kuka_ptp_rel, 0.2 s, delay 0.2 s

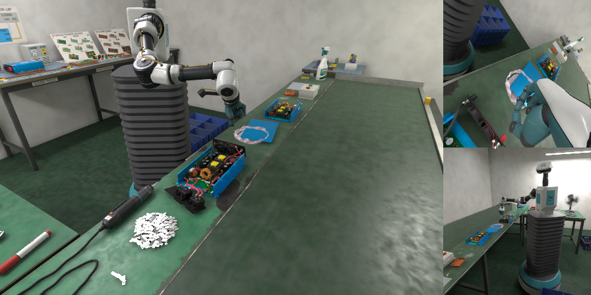R joints 12 66 80 99 -86 -88, 399 -519 123, 13 -6 -99, 22 97 -3, 0, tips 18 38 107, 20 53 108, 7 45 64, -10 42 57, -22 42 52. Torso joints 330. Base. Camera 315 -1490 556, 3 88 -48, 100 -4 0

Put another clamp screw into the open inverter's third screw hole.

PTP_REL {A1 0.10, A2 -0.10, A3 0.05, A4 -0.14, A5 -0.07, A6 0.11}
SET_base({forward -3.5, left 5.2, turn_left -4.30})
